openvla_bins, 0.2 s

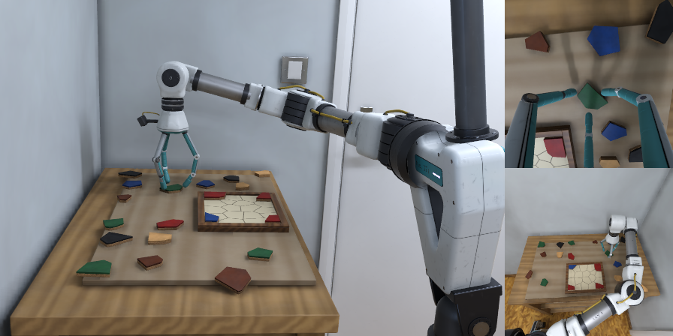R -221 40 1549, -4 97 25, 50 -20 84, 57, tips 0 -35 200, 30 18 199, -30 17 200. Base. Camera 476, 4 -97 -25

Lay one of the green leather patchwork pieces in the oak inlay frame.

128 133 129 128 128 128 83 128 128 128 128 128 128 128 128 128 128 128 128
